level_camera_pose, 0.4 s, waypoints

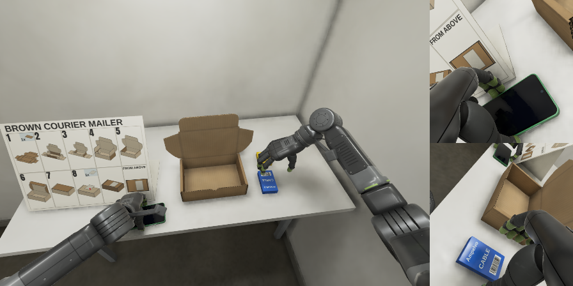R 211 567 423, 0 100 0, -100 0 -7, 81, tips 15 -1 125, 21 95 126, 4 95 125, -12 96 122, -27 93 108. L -239 646 296, 0 100 1, 24 1 -97, 70, tips 15 -5 125, 24 -91 126, 7 -88 125, -10 -41 66, -21 -39 60. Base. Head -7 46. Camera 661, 0 72 70, 100 0 0
R553642356500600500400500493081t500500500i500500500m500500500r500500500l500500500 L440662324500600501524501403070t500500500i500500500m500500500r500500500l500500500 B500500500 E500500

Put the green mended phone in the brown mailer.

Rl499504498 L440661324500600500524500403051t501479499i499514500m499512499r500500497l500500497
